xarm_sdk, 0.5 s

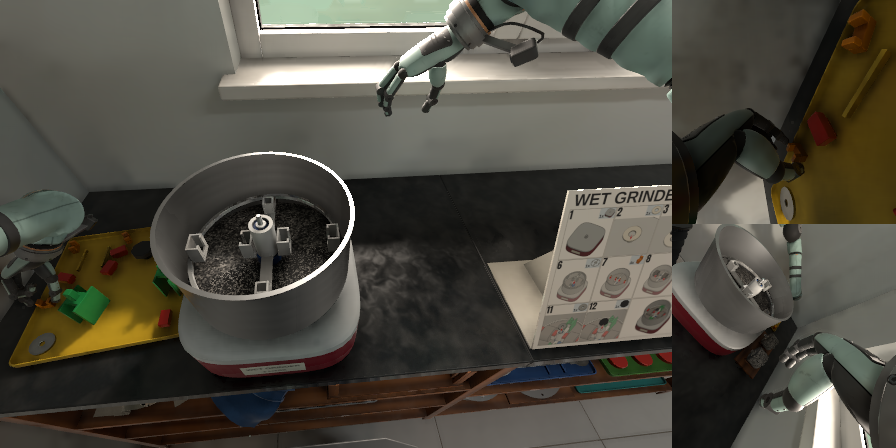R 599 -163 331, 21 0 -98, -1 100 0, 50, tips 12 8 104, 18 70 105, 4 71 105. L 467 538 27, -42 -4 -91, 9 -100 0, 19, tips 13 -17 104, 13 -62 106, 5 -37 63. Base. Camera 158 -6 560, 65 -7 -75, -8 -100 1
right.set_servo_cartesian([598.7, -163.2, 331.1, -179.9, 12.2, -179.6])
right.set_gripper_position(532)
right.move_thumb(12.3, 7.7, 104.2)
right.move_index(17.7, 70.4, 105.1)
right.move_middle(3.9, 71.1, 105.0)
left.set_servo_cartesian([467.2, 537.9, 27.3, -179.7, 25.1, 5.5])
left.set_gripper_position(205)
left.move_thumb(12.6, -17.1, 104.3)
left.move_index(12.8, -61.6, 105.7)
left.move_middle(5.3, -36.7, 62.6)
base.move(0.0, 0.0, 0.0)

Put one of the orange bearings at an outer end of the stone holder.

right.set_servo_cartesian([598.8, -162.9, 331.1, -179.9, 12.1, -179.6])
right.set_gripper_position(534)
right.move_thumb(12.4, 7.8, 104.3)
right.move_index(17.6, 70.3, 105.1)
right.move_middle(3.9, 71.4, 105.4)
left.set_servo_cartesian([467.4, 537.7, 24.3, -179.7, 25.1, 5.5])
left.set_gripper_position(79)
left.move_thumb(12.8, -24.9, 104.3)
left.move_index(12.9, -51.8, 104.7)
left.move_middle(4.7, -36.6, 62.2)
base.move(0.1, -0.1, 0.0)
